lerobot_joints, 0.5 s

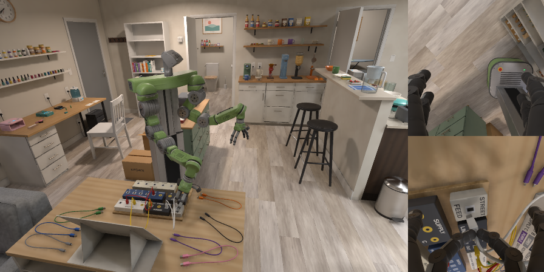R joints 0 10 53 34 27 -133 96, 549 -290 884, -15 -36 -92, 63 -75 19, 126, tips 18 -84 142, 18 82 143, -18 8 146, -18 -8 144. L joints 34 -40 96 62 75 -165 131, 363 386 990, 0 0 -100, 0 -100 0, 126, tips 18 74 147, 18 -74 147, -18 -74 147, -18 74 147. Torso joints 736. Base. Camera 1457 -771 1775, -73 54 -43, 61 79 -4
{"right_j1.pos": 0.5, "right_j2.pos": 10.2, "right_j3.pos": 53.5, "right_j4.pos": 33.8, "right_j5.pos": 27.3, "right_j6.pos": -132.9, "right_j7.pos": 96.3, "right_grip.pos": 100, "right_thumb_x.pos": 18.4, "right_thumb_y.pos": -83.8, "right_thumb_z.pos": 142.3, "right_index_x.pos": 18.4, "right_index_y.pos": 82.3, "right_index_z.pos": 142.6, "right_middle_x.pos": -18.4, "right_middle_y.pos": 7.8, "right_middle_z.pos": 145.9, "right_ring_x.pos": -18.4, "right_ring_y.pos": -7.7, "right_ring_z.pos": 144.2, "left_j1.pos": 33.8, "left_j2.pos": -40.1, "left_j3.pos": 96.4, "left_j4.pos": 61.9, "left_j5.pos": 74.8, "left_j6.pos": -164.5, "left_j7.pos": 131.0, "left_grip.pos": 100, "left_thumb_x.pos": 18.4, "left_thumb_y.pos": 74.0, "left_thumb_z.pos": 146.6, "left_index_x.pos": 18.4, "left_index_y.pos": -74.1, "left_index_z.pos": 146.5, "left_middle_x.pos": -18.4, "left_middle_y.pos": -74.1, "left_middle_z.pos": 146.5, "left_ring_x.pos": -18.4, "left_ring_y.pos": 74.1, "left_ring_z.pos": 146.5, "t1.pos": 735.6, "forward.pos": 0.0, "left.pos": 0.0, "turn_left.pos": 0.0}

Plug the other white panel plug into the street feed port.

{"right_j1.pos": 0.1, "right_j2.pos": 1.6, "right_j3.pos": 57.1, "right_j4.pos": 42.4, "right_j5.pos": 23.1, "right_j6.pos": -126.9, "right_j7.pos": 97.4, "right_grip.pos": 100, "right_thumb_x.pos": 18.4, "right_thumb_y.pos": -83.8, "right_thumb_z.pos": 142.3, "right_index_x.pos": 18.4, "right_index_y.pos": 82.1, "right_index_z.pos": 142.5, "right_middle_x.pos": -18.4, "right_middle_y.pos": -0.6, "right_middle_z.pos": 142.0, "right_ring_x.pos": -20.4, "right_ring_y.pos": 2.5, "right_ring_z.pos": 139.3, "left_j1.pos": 33.8, "left_j2.pos": -40.1, "left_j3.pos": 96.4, "left_j4.pos": 61.9, "left_j5.pos": 74.8, "left_j6.pos": -164.5, "left_j7.pos": 131.0, "left_grip.pos": 100, "left_thumb_x.pos": 18.4, "left_thumb_y.pos": 74.0, "left_thumb_z.pos": 146.6, "left_index_x.pos": 18.4, "left_index_y.pos": -74.1, "left_index_z.pos": 146.5, "left_middle_x.pos": -18.4, "left_middle_y.pos": -74.1, "left_middle_z.pos": 146.5, "left_ring_x.pos": -18.4, "left_ring_y.pos": 74.1, "left_ring_z.pos": 146.5, "t1.pos": 735.6, "forward.pos": 0.0, "left.pos": -0.1, "turn_left.pos": 0.0}
